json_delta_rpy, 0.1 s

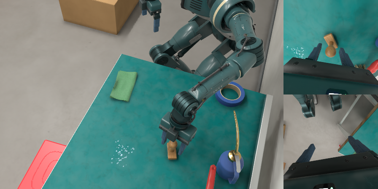R 348 53 126, 0 0 -100, 0 100 0, 110. L 512 598 52, 16 9 -98, -50 87 0, 58. Camera 809 1017 1014, -24 -55 -80, -92 40 0

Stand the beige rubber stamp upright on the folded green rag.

{"left": {"position": {"x": 0.4, "y": 0.1, "z": -1.3}}}
